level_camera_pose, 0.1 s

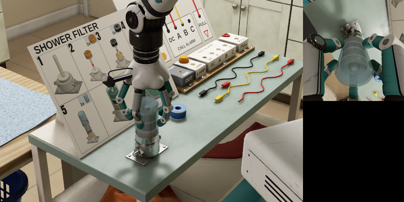R -15 619 1046, 0 100 0, 39 -1 92, 65, tips 0 -41 147, 38 -13 146, 24 33 147, -24 32 147, -39 -12 147. Camera 730, 0 49 87, 100 1 0
R496655512500600500539499592065t500500500i500500500m500500500r500500500l500500500

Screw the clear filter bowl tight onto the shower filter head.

R496655512500600500495500600064t500501500
